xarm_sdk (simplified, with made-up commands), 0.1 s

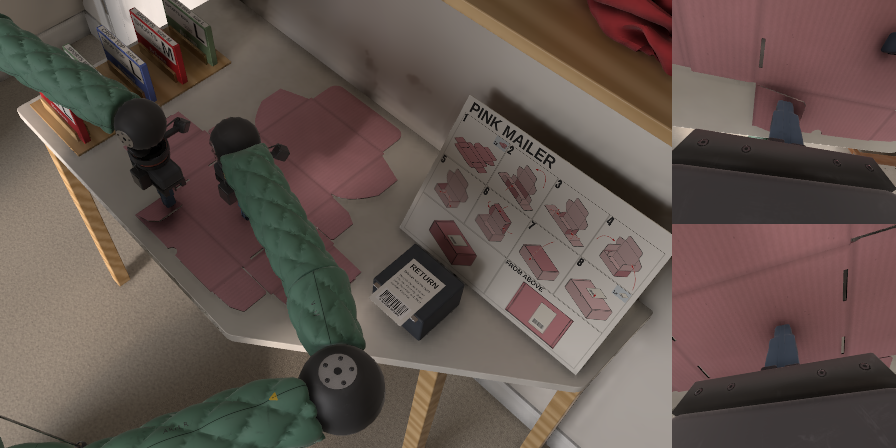R 750 42 15, 0 0 -100, 5 -100 0, 0. L 642 152 38, 0 -6 -100, 5 -100 6, 0. Base. Camera 347 -705 1185, 36 43 -82, 76 -65 0
right.set_servo_cartesian([749.6, 42.1, 14.9, 179.8, 0.1, 2.6])
right.set_gripper_position(0)
left.set_servo_cartesian([641.6, 152.4, 38.5, 176.5, -0.1, 2.9])
left.set_gripper_position(0)
base.move(0.0, 0.0, 0.0)

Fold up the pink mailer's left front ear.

right.set_servo_cartesian([749.7, 42.9, 10.0, 179.8, 0.2, 2.7])
left.set_servo_cartesian([642.5, 145.9, 20.8, 179.7, -0.3, 2.9])
